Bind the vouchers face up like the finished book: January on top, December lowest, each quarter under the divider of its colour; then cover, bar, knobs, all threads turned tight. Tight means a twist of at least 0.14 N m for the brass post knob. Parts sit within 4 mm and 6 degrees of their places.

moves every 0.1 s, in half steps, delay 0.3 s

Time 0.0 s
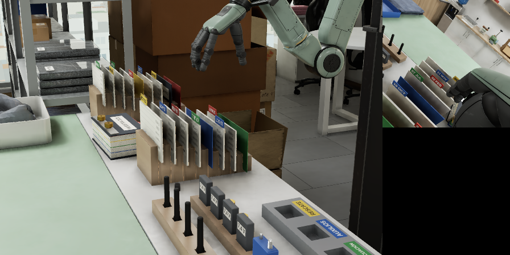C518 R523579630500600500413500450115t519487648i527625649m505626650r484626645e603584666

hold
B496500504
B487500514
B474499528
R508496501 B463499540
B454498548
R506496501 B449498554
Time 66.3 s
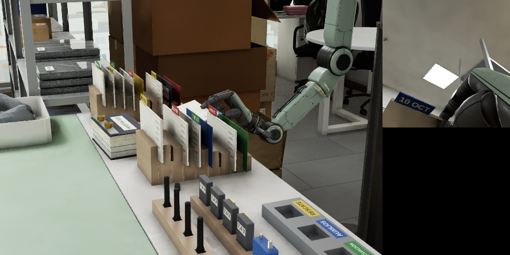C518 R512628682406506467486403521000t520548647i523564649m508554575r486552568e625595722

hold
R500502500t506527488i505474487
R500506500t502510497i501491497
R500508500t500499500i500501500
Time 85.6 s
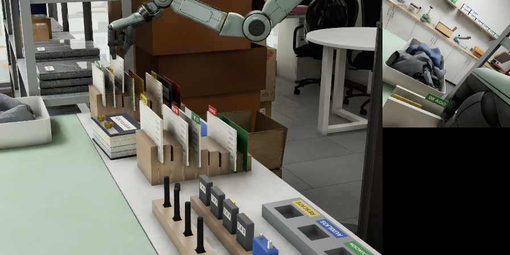C518 R435589727478597493403478489000t519548648i522565650m508554576r486551568e558566731

R530432430499500504500
R539448424498500512500
R550474431498498522500
R556496443497498532500
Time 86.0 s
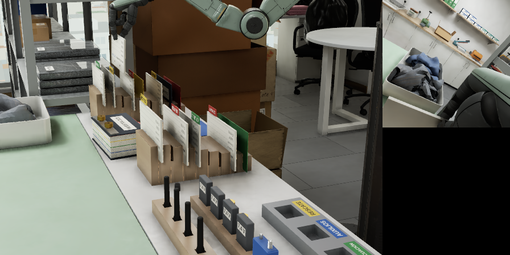C518 R439570717477597493403477490000t519548648i522565650m508554576r486551568e555564727

R558510455494498535500
R559518461494496535500t508536482r500501499
R558526467494496535500
R558532469494496535500
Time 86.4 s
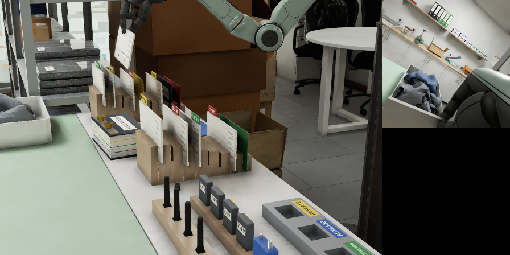C518 R449565703459591491410458490000t519548648i522565650m508554576r486551568e566574721

R560536472494498535500
R562538472492498535500
R561540474492498535500
R561542478492498535500
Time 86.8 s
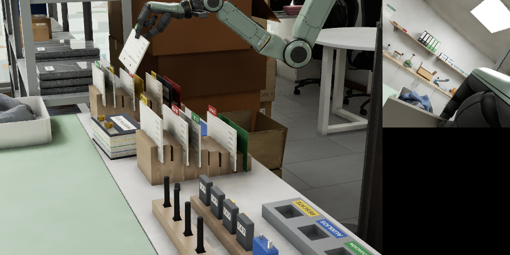C518 R461570696437576486424435490000t519548648i522565650m508554576r486552567e590588720

R560546480490498533500
R560550480491496529500
R560552482491496527500
R562556484487498526500
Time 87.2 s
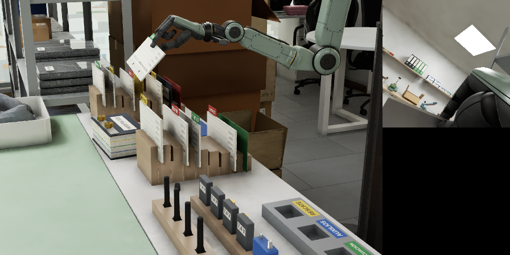C518 R474577691419556481444417494000t519548648i522565650m508554576r486552567e615594721

R564562482485496526500
R566568483486496524500
R567572485484496522500
R563570488483496517500
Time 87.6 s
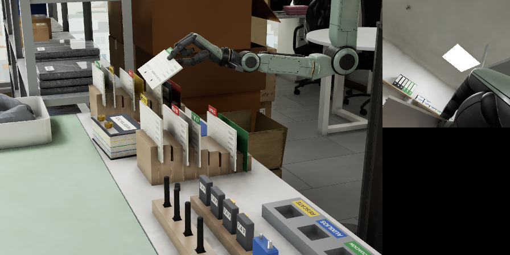C518 R488588687410536476462407501000t519548648i522565650m508554576r486552567e632595724

R557566489485496514500
R548558492488496512500
R539550495488496508500
R529538495491498507500
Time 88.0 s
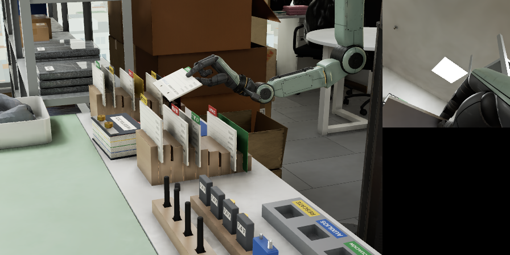C518 R502602684407519470477403511000t519548648i522565650m508554576r486552567e639595726

R523528496493498505500
R511516496
R502506498
hold
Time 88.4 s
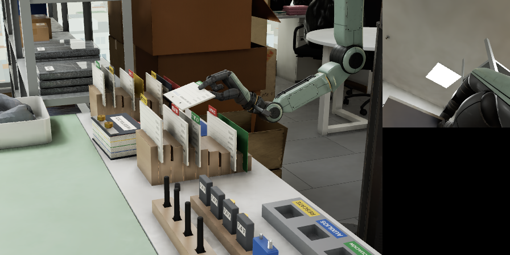C518 R511612683406510467483403519000t519548648i522565650m508554576r486552567e638595727

hold
R498510502500500502500
R496522501501500506500
R496522499
R498516500
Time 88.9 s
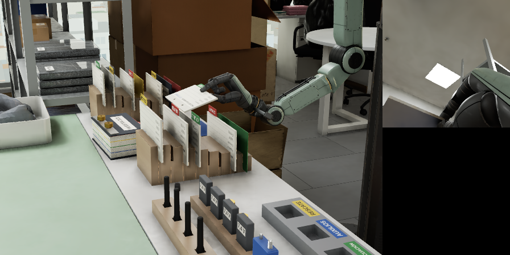C518 R512613683406509466483403519000t519548648i522565650m508554576r486552567e637595727

R500512500
R500508500
R500508500
R498516500
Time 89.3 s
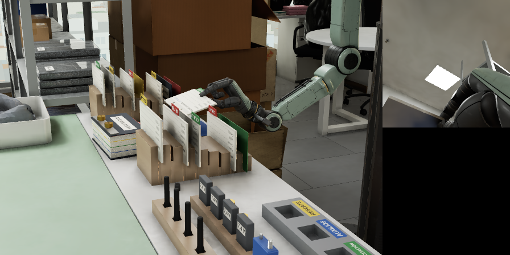C518 R511618683406507466486403519000t519548648i522565650m508554576r486552567e634595725

R498534500t509536481
R500550500
R500550500
R500540500
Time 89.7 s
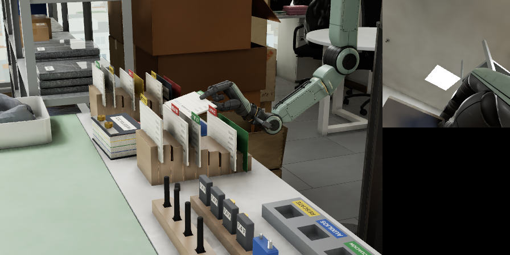C518 R511620683406507466486403519000t519548648i522565650m508554576r486552567e632595725

R500522500
hold
hold
R500502502t507528488i506472487
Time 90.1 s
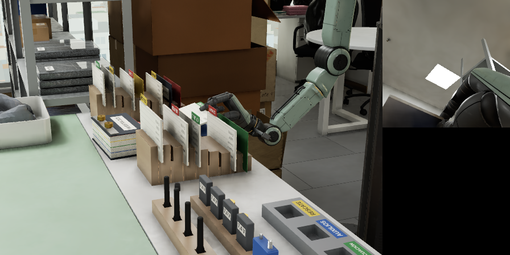C518 R511630683406507466486403519000t520548648i522565650m508554576r486552567e623595721

R500506502t502510497i502490497
R500508500t500499500i500500499
R500508498i500500499
R500506500t500500499i500500499
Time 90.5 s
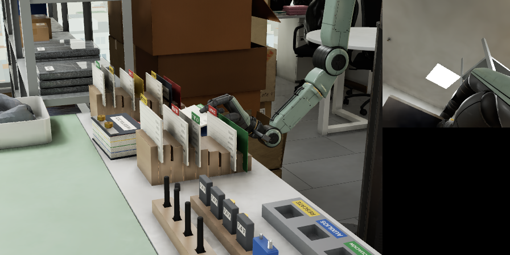C518 R511631683406507466486403519000t520548648i522565650m508554576r486552567e622595721

R504504503t501500499i500501500
R517500507t501498499i500503500
R529494511t500497500i499504500
R525472510t500497500
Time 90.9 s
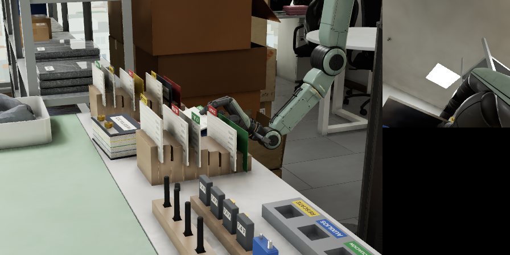C518 R511633683406507466486403519000t519545648i522567650m508554576r486552567e620595720

R513452508500500498500
R483442507503502492500
R456440509504504487500m500501504r500498505
R439438512505504483500t500499501m500499508r500497508
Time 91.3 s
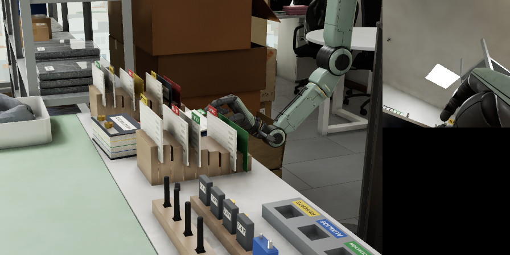C518 R516631685406508466485403519001t519542648i521570650m508554576r486552567e627595723

R430442517508504477500i500501500m500499505r500498509
R424446519510506475500m500499507r500499507
R423452521511506473500m500499506r500500505
R423454523509504473500m500498505
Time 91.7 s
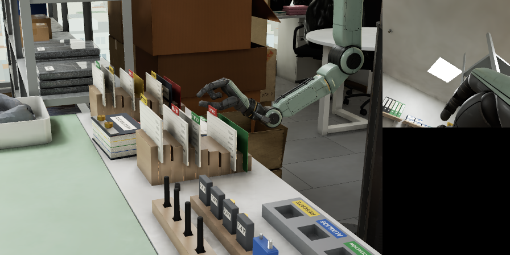C518 R508618687407518468476404516002t519541648i521571650m508554580r487550571e637595726

R421456525509504473500m500500503
R420458527509504471500
R418460527509504469500m500501501
R418460531509502469500
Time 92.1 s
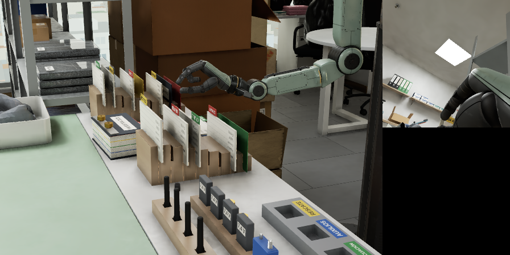C518 R491608691411538473458410510002t519541649i521572650m508552588r486549579e635595725

R417462533511500469500
R415462532511500469500
R415462532510500467500
R417464533510500467500
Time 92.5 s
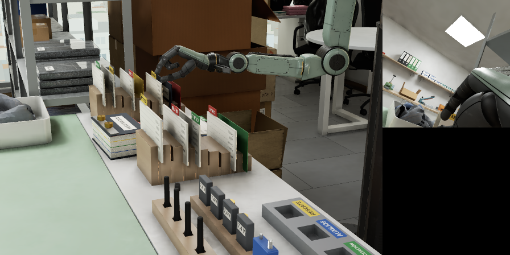C518 R474600697422559478439421505003t519541649i521572650m508553589r486549579e621595722

R422466531512500467500
R424470532512498467500
R426472528509498469500
R430474529509498469500
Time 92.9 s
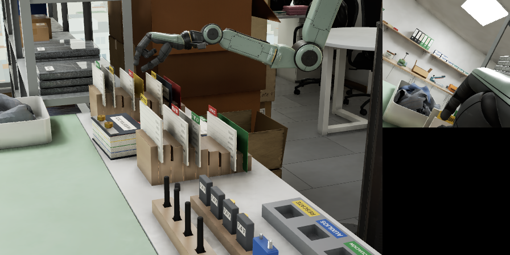C518 R456593703439577483422437498003t519541649i521572650m508553589r486549579e597590722

R434478527509498469500
R437480526509500471500
R441484526509500473500
R447488525508498477500
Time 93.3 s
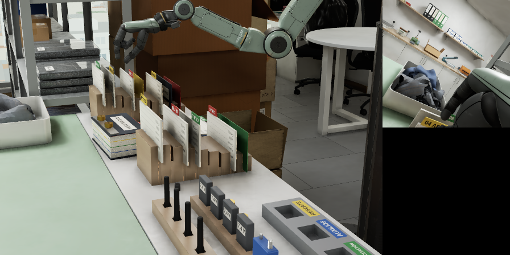C518 R440588710459591489409459493003t519541649i521572650m508553589r486549579e572578723

R456494521505500481500
R462502518505500483500
R465504516505500485500
R467510515504500487500
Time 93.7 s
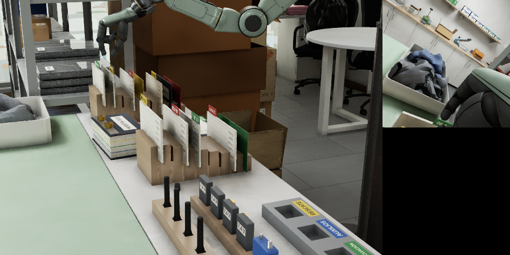C518 R428585716480598495403479489003t519541649i521572650m508553589r486549579e551559725

R476528512504500490500
R482546509503500492500
R489554506503500496500
R496552501
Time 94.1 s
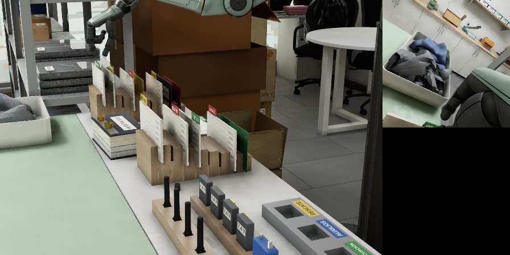C518 R420586720493600498401493489003t519541649i521572650m508553589r486549579e539542726

R500546500
R500534498
R500520500
hold
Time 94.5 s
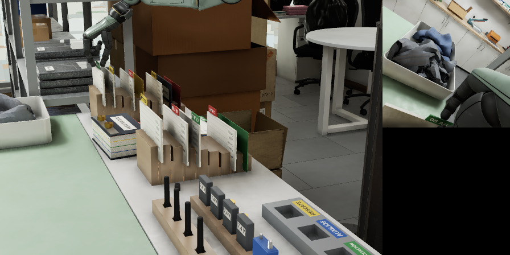C518 R418597721497600500401497489003t519541649i521572650m508553589r486549579e535534727

hold
Rm499500502
Ri500501500
Rt500504500i500497500m500500501
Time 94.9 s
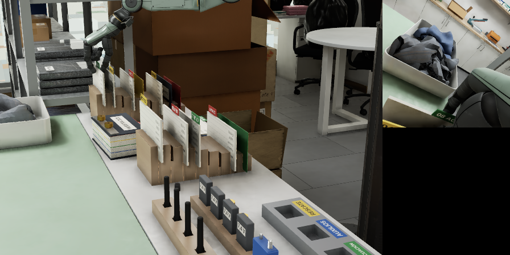C518 R418601721496600500401496489002t519541649i521572650m508553588r486549579e535533727

Rt500505500
hold
Rt500504500i500496500
Rt500504500
Rt500504500i500498500
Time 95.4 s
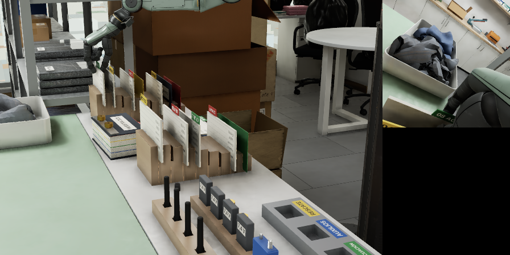C518 R418601721496600500401496489000t519544649i521570650m508552589r486549579e535533727

Rt500502499i500497499
Rt502517493i503482493m500500499r500500498
Rt504530486i506469485m500500496r500500496
Rt505537481i507464480
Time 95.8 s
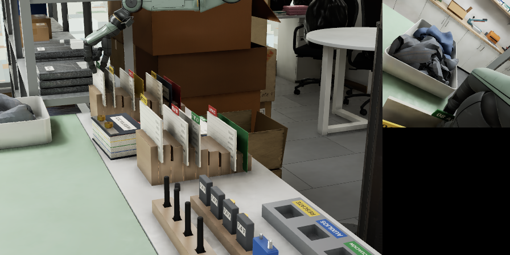C518 R418601721496600500401496489000t519547649i522568650m508552588r486549579e535533727

R502490500m500500496r500500497
R500472500m500500496r500500497
R498460500m500500496r500500497
R500458500t506535482m500500496r500501497
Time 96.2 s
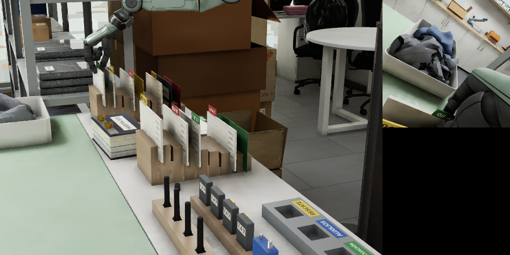C518 R418601721496600500401496489000t519549648i522566650m508553585r486549576e535533727

R502472500m500500496r500501497
hold
Rm500501497r500501497
hold
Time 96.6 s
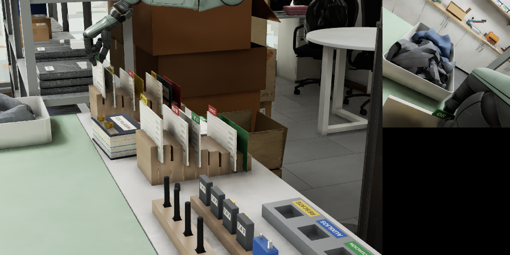C518 R418594721496600500401496489000t519549648i523566650m508553580r486549572e536535727

R500498500
R500478500r500501498
R500452498
R503428492
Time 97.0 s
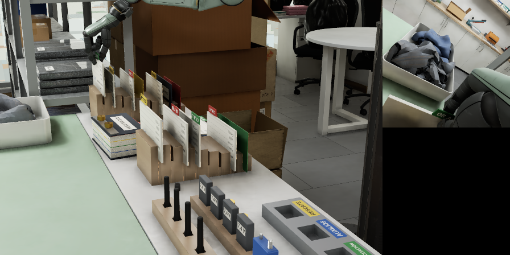C518 R418593721496600500401496489000t519549648i523566650m508554576r486551569e536535727

R507412481
R515408462
R520414444
R526432431500498502500
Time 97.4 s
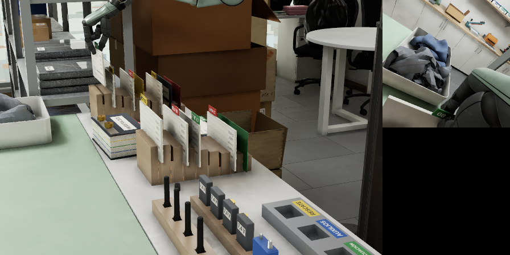C518 R418582720496600500401496489000t519549648i523566650m508554576r486552567e536535726

R533452424496496510500
R539476427491496517500
R539498438486494522500
R542516446485492528500
